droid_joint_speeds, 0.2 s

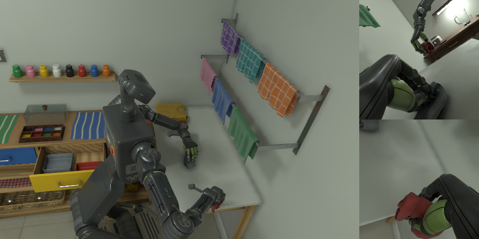R joints 84 96 -111 127 71 -26 2, 355 -325 246, 8 4 -100, 84 54 9, 14, tips 14 26 125, 22 54 126, 4 56 126, -13 49 122, -28 50 109. L joints 40 35 -63 81 135 -57 -95, 407 7 211, -10 -66 -74, 10 74 -67, 1, tips 15 -36 124, 25 -52 126, 3 -52 126, -13 -47 121, -28 -49 110. Torso joints 426. Base. Camera -252 -944 1383, 40 69 -60, 90 -43 10

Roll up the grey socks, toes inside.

[0.00, 0.00, 0.00, 0.00, 0.00, 0.00, 0.00, 1.00, 0.000, 0.000, 0.000, 0.000, 0.000, 0.000, 0.000, 0.000, 0.000, 0.000, 0.000, 0.000, 0.000, 0.000, 0.000, -0.08, -0.10, 0.11, -0.33, 0.18, -0.37, -0.29, 1.00, 0.000, 0.000, 0.000, 0.000, 0.000, 0.000, 0.000, 0.000, 0.000, 0.000, 0.000, 0.000, 0.000, 0.000, 0.000, 0.000, 0.000, 0.000, 0.00]
